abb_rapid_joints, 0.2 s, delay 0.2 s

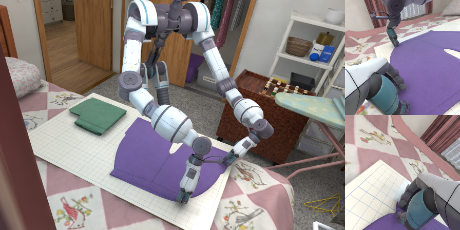R joints 89 28 -80 59 -143 80 -90, 910 -301 35, -10 -1 -100, 59 -81 -5, 13, tips 22 44 151, 30 75 153, 6 79 153. L joints 66 13 -27 61 67 -82 -42, 796 49 37, -30 -17 -94, -45 89 -2, 27, tips 21 -34 153, 30 -83 155, 6 -80 153. Torso joints 466. Base. Camera 1452 -826 978, -67 47 -57, 48 86 14
T_ROB_R: MoveAbsJ [89.0,28.2,-79.7,58.8,-143.4,80.1,-89.8], vmax, fine, tool0;
T_ROB_R: g_MoveTo 12.7;
T_ROB_R: Set_thumb [21.9,44.3,151.0];
T_ROB_R: Set_index [29.7,75.5,152.7];
T_ROB_R: Set_middle [6.3,79.2,153.1];
T_ROB_L: MoveAbsJ [66.1,13.2,-27.1,60.7,67.5,-81.5,-42.1], vmax, fine, tool0;
T_ROB_L: g_MoveTo 27.2;
T_ROB_L: Set_thumb [21.2,-33.9,153.3];
T_ROB_L: Set_index [29.9,-82.6,154.6];
T_ROB_L: Set_middle [6.1,-80.4,152.6];
Set_torso [465.8];
Set_base [0.0,0.0,0.0];

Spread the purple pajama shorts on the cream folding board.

T_ROB_R: MoveAbsJ [88.8,28.1,-79.4,58.9,-142.5,80.2,-90.0], vmax, fine, tool0;
T_ROB_R: g_MoveTo 0.0;
T_ROB_R: Set_thumb [22.9,56.6,147.1];
T_ROB_R: Set_index [29.7,67.3,150.7];
T_ROB_R: Set_middle [6.3,72.7,152.1];
T_ROB_L: MoveAbsJ [67.2,12.4,-27.9,58.5,66.9,-82.0,-42.2], vmax, fine, tool0;
T_ROB_L: g_MoveTo 0.0;
T_ROB_L: Set_thumb [24.6,-64.1,144.0];
T_ROB_L: Set_index [29.0,-64.5,149.1];
T_ROB_L: Set_middle [6.2,-75.5,151.7];
Set_base [0.1,0.0,0.0];
